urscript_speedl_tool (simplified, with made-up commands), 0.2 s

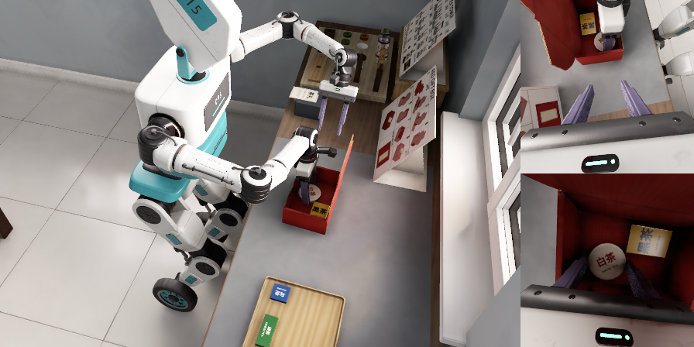R 196 1280 1092, 13 99 -5, -34 -1 -94, 79. L 266 1138 1267, -14 91 -40, -94 0 33, 60. Base. Camera 1298, 1 74 68, 100 -2 0

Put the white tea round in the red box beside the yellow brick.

right: speedl(in_tool([-0.003, 0.002, -0.002, 0.00, 0.00, 0.00]), a=5)
right: rq_move(79)
left: speedl(in_tool([0.000, 0.000, 0.000, 0.00, 0.00, 0.00]), a=5)
left: rq_move(136)
set_base([0.000, 0.000, 0.00])
